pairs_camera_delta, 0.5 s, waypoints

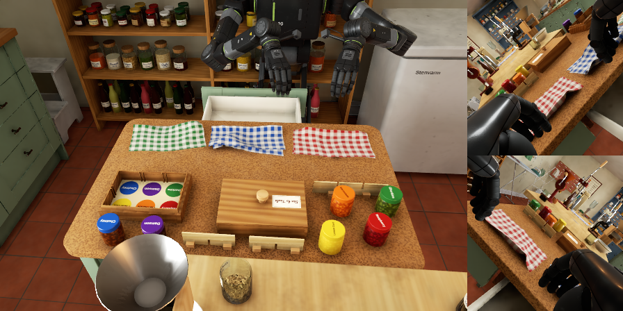R 173 -230 1240, 9 91 39, 19 37 -91, 36, tips 14 22 124, 21 72 125, 4 73 125, -12 72 122, -27 74 109. L 352 -223 1224, -8 89 45, 40 -38 83, 36, tips 15 -21 124, 21 -72 125, 4 -73 126, -12 -73 122, -28 -75 109. Base. Camera 1590, -3 -75 -66

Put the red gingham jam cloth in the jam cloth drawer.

R: position x=+68 y=+98 z=-59 rotation rx=-7.8 ry=+0.8 rz=-1.7 grip=+1 thumb thumb_x=+0 thumb_y=+0 thumb_z=+0 index index_x=+0 index_y=+0 index_z=+0 middle middle_x=+0 middle_y=+0 middle_z=+0 little little_x=+0 little_y=+0 little_z=+0 | L: position x=+49 y=+97 z=-55 rotation rx=-9.2 ry=-1.7 rz=+3.8 grip=+1 thumb thumb_x=+0 thumb_y=+0 thumb_z=+0 index index_x=+0 index_y=+0 index_z=+0 middle middle_x=+0 middle_y=+0 middle_z=+0 ring ring_x=+0 ring_y=-1 ring_z=+0 little little_x=+0 little_y=+0 little_z=+0 | base forward=+0 left=+0 turn_left=+0.0
